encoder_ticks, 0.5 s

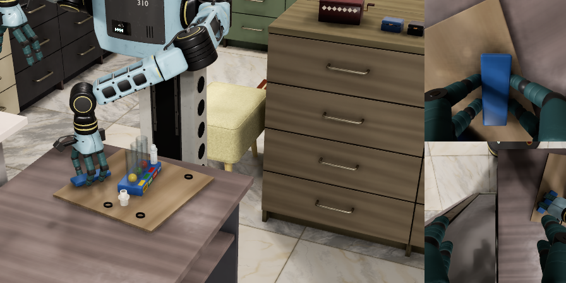R joints 125 35 -106 89 118 -96 -39, 481 -151 319, 0 0 -100, 0 100 0, 112, tips 19 -66 131, 19 66 131, -19 66 131, -19 -67 131. L joints 91 19 -112 79 -85 69 -61, 511 72 26, 0 0 -100, -49 -87 0, 29, tips 19 23 131, 19 -22 131, -19 -23 131, -19 23 131. Torso joints 583. Base. Camera 1844 1011 979, -81 -36 -47, -40 91 0
3474,2443,848,3056,3394,951,1610,112,19,-66,131,19,66,131,-19,66,131,-19,-67,131,3086,2265,770,2949,1086,2830,1359,29,19,23,131,19,-22,131,-19,-23,131,-19,23,131,583,0,0,2048

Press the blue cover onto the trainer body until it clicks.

3471,2444,852,3057,3391,950,1612,112,19,-66,131,19,66,131,-19,66,131,-19,-66,130,3172,2306,788,3013,1138,2887,1478,13,19,-4,118,19,18,107,-19,19,106,-19,-19,106,583,0,0,2048
